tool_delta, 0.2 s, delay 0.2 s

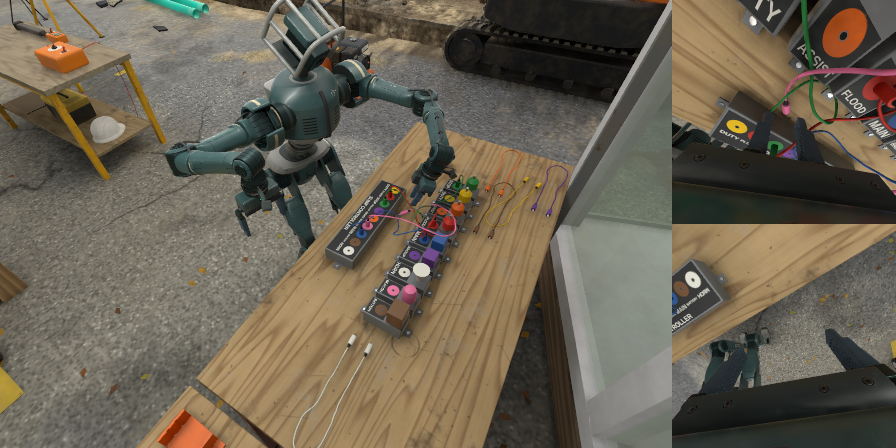R -236 753 705, 0 100 0, -76 0 -65, 110. L 238 908 937, -31 95 4, -9 1 -100, 31. Base. Camera 988, -3 74 67, 100 4 0

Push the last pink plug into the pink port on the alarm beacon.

R500500500 L495506555501479500500 B500500500
